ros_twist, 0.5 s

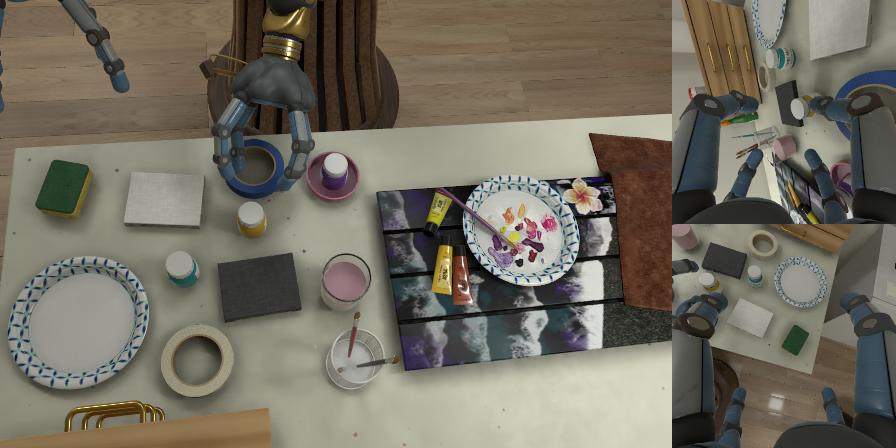R 479 -441 245, 56 2 -83, -36 -90 -26, 195, tips 0 -110 179, 109 0 179, 0 109 179, -109 0 179. L 596 -158 126, 80 -24 -55, -57 -57 -59, 104, tips 0 62 179, 61 0 179, 0 -62 179, -62 0 179. Camera 1009 -162 922, -36 13 -92, 12 99 10

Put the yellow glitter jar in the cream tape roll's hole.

right_twist: {linear: {x: 0.001, y: -0.001, z: 0.000}, angular: {x: 0.00, y: 0.00, z: 0.00}}
right_gripper: {position: 0.195}
right_thumb: {thumb_x: 0.000, thumb_y: 0.000, thumb_z: 0.000}
right_index: {index_x: 0.000, index_y: 0.000, index_z: 0.000}
right_middle: {middle_x: 0.000, middle_y: 0.000, middle_z: 0.000}
right_ring: {ring_x: 0.000, ring_y: 0.000, ring_z: 0.000}
left_twist: {linear: {x: -0.005, y: -0.013, z: 0.000}, angular: {x: 0.00, y: -0.01, z: 0.01}}
left_gripper: {position: 0.104}
left_thumb: {thumb_x: 0.000, thumb_y: 0.000, thumb_z: 0.000}
left_index: {index_x: 0.000, index_y: 0.000, index_z: 0.000}
left_middle: {middle_x: 0.000, middle_y: 0.000, middle_z: 0.000}
left_ring: {ring_x: 0.000, ring_y: 0.000, ring_z: 0.000}
